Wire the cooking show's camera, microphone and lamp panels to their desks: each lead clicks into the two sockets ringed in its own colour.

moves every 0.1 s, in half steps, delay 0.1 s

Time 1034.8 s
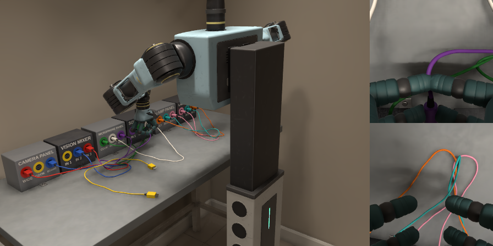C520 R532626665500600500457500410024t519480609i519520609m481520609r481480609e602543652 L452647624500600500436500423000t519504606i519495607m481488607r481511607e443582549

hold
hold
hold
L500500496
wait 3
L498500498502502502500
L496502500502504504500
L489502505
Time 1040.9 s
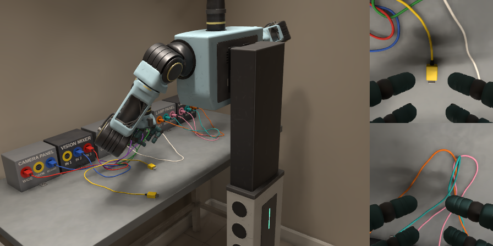C520 R532626665500600500457500410024t519480609i519520609m481520609r481480609e602543652 L458639577500600500575500566029t519522609i519478609m481477609r481522609e444601504

L502514498
L502532500
L502560500
L500582500502502502500
L500594500
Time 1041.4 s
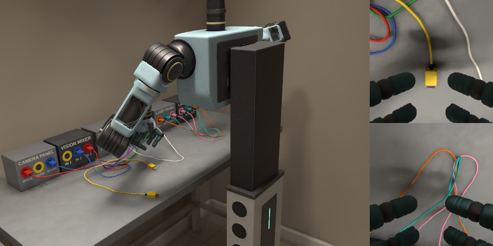C520 R532626665500600500457500410024t519480609i519520609m481520609r481480609e602543652 L459645578500600499575500566029t519522609i519478609m481477609r481522609e445602504

L500592498
L502580498
L500564498t500495500i500505500m500505500r500495500e508504499
L500544498
L500528496t500495500
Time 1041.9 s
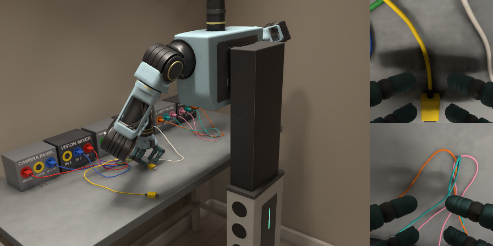C520 R532626665500600500457500410024t519480609i519520609m481520609r481480609e602543652 L459661578499600500576500565025t519520609i519479609m481479609r481521609e448604502

L500514496t500495500i500505500m500505500r500495500
L500506496500500500500t500495500i500505500m500505500r500495500
Lt500495500i500505500m500500501r500500501
Lt500495500i500505500m500499500r500501500
Lt500495500i500505500
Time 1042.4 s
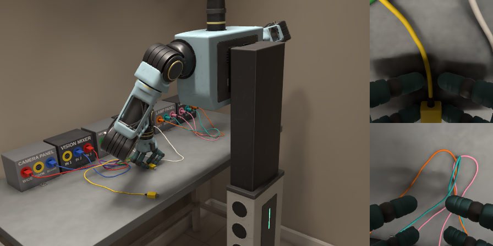C520 R532626665500600500457500410024t519480609i519520609m481520609r481480609e602543652 L458663578499600500576500565010t519513609i519486609m481483609r481517609e448604502

Lt500495500i500505500
Lt500495500i500505500
Lt500495501i500505501
Lt500495500i500505500
Lt500497498i500505497m500505498r500495498
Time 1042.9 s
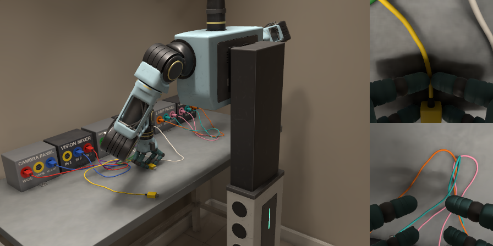C520 R532626665500600500457500410024t519480609i519520609m481520609r481480609e602543652 L458663578499600500576500565000t519507610i519491610m481482609r481518609e448604502

Lt500490491i500515487m500516489r500484489
L500498496t500485485i500522477m500523480r500477480
L502486496t500484483i500523474m500524477r500476477
L502464498t500486486i500521477m500523478r500477478
L502440498
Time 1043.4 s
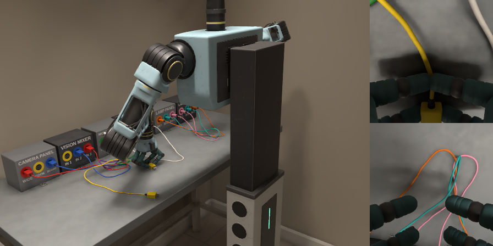C520 R532626665500600500457500410024t519480609i519520609m481520609r481480609e602543652 L458663578499600500576500565000t519504607i519494607m481485608r481515608e448604502

L500416498i500520479
L500394498
L495388493500510500500e471482513
L488392485500526500500e463474506
L476414471498552500500
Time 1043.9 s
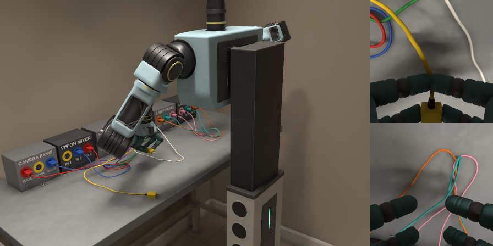C520 R532626665500600500457500410024t519480609i519520609m481520609r481480609e602543652 L458644578499600501577500563000t519504607i519494607m481485608r481515608e445602503

L463442456498582500500
L451466443498606500500
L444482436498622500500
L442488432498628500500
L440490433498630500500
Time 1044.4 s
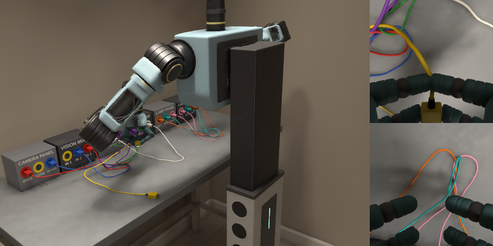C520 R532626665500600500457500410024t519480609i519520609m481520609r481480609e602543652 L450635569499600501600501506000t519504607i519494607m481485608r481515608e436593496

L440490433498630500500
L438490435498630500500
L433494442498630500500
L424500453498630500500
L411506466498630500500
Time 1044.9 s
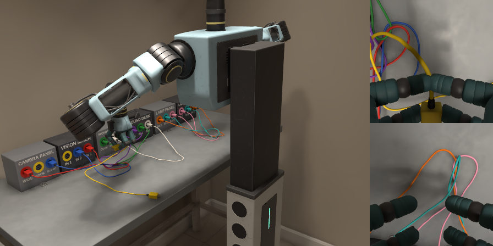C520 R532626665500600500457500410024t519480609i519520609m481520609r481480609e602543652 L437633556499600500566501425000t519504607i519494607m481485608r481515608e430578481

L397512480498632500500
L388516491500632500500
L385518496500632500500t500487488i500520479
L387522499500624500500
L394528503500612502500
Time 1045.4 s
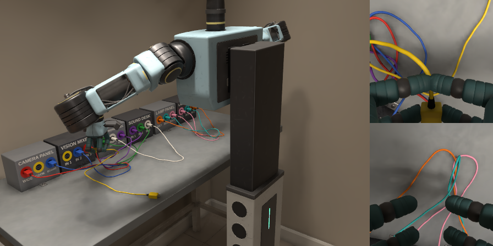C520 R532626665500600500457500410024t519480609i519520609m481520609r481480609e602543652 L416636553500600500481500402000t519504606i519494607m481485608r481515608e428571477

L407538513500586502500
L422548523500558502500
L441550527500532502500
L461544525
L478530517
